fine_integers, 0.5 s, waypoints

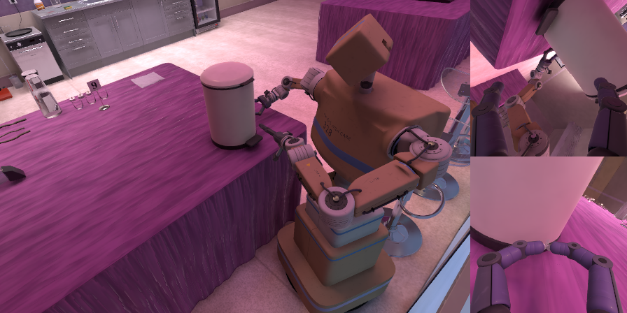R 211 -629 831, 97 15 -17, 20 -93 32, 6, tips 0 -14 129, 0 9 130. L 250 -206 958, -16 -92 -35, 76 -34 56, 126, tips 0 75 146, 0 -74 147. Camera 695 650 1654, -22 -73 -64, -93 35 -9
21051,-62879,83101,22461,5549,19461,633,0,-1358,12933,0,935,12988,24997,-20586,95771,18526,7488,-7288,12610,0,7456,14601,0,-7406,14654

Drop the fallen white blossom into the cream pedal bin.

30721,-73788,84026,22637,2827,17624,0,0,-1160,12822,0,615,12823,23958,-19762,89321,18277,9866,-8637,12610,0,7458,14601,0,-7407,14653
